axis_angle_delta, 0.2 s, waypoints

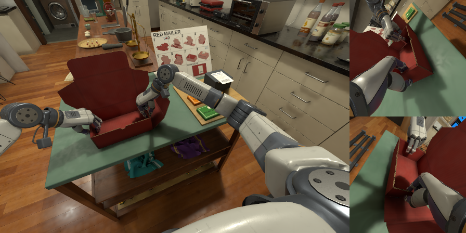R 591 -101 820, -6 3 -100, 31 95 1, 0, tips 11 40 123, 17 50 125, 7 45 63, -10 43 56, -22 41 51. L 587 130 826, 21 -4 -98, -20 98 -8, 6, tips 14 -38 123, 23 -58 125, 6 -60 125, -10 -42 53, -22 -42 51. Base. Camera 117 -32 1289, 64 -28 -72, -40 -91 0

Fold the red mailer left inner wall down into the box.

right position: 0.1 -0.1 -0.3; rotation: -0.25 0.95 0.20 1.5; thumb: 0.2 0.7 -0.2; index: 0.1 -0.8 -0.3; middle: 0.0 0.0 0.0; ring: 0.0 0.0 0.0; little: 0.0 0.0 0.1
left position: 0.1 0.0 -0.9; rotation: 0.70 0.69 -0.18 4.1; gripper: 0.0; thumb: 0.2 -1.0 -0.4; index: 0.0 0.4 -0.1; middle: 0.0 0.6 -0.2; ring: 0.0 -0.1 0.4; little: 0.0 0.0 0.0
base: 0.0 0.0 0.0
